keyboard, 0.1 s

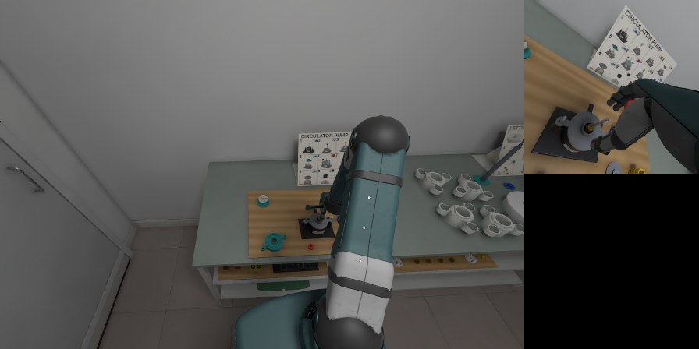R 264 813 545, 0 100 0, 27 0 96, 66, tips 15 4 124, 24 85 126, 6 85 125. Camera 1739, 0 73 68, 100 0 0

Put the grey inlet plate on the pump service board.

> f7 x20 thumb 0 3 0 index 0 -1 0 middle 0 -2 0
